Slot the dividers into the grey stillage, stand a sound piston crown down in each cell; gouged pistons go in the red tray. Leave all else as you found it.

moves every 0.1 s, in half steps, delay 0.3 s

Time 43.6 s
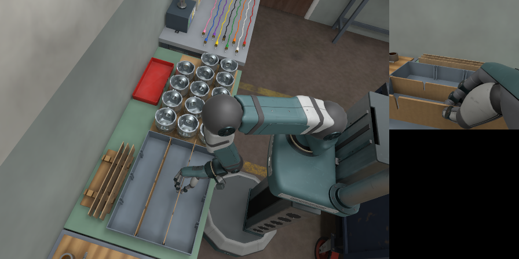C559 R516741319466579449410489543000t515542624i520554626m504556625e531621330

R497518500
hold
hold
hold
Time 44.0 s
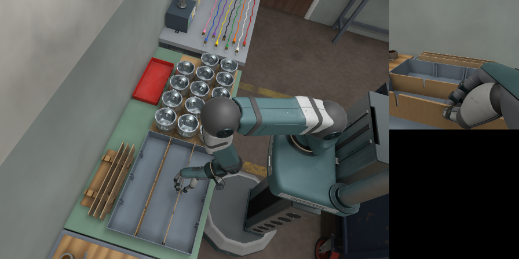C559 R516743319466579449410489543000t515542623i520554626m504557625e530624330

R497514497502500496500
R497526497502500493500
R497530497503500492500
R499526499503500492500
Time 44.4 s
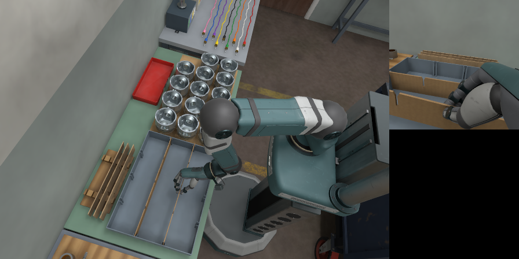C559 R516745319466579449410489543000t515542623i520554626m504557625e530625330

R499526499
R499526499500500497500
R500516500
Rt503516493m500495497
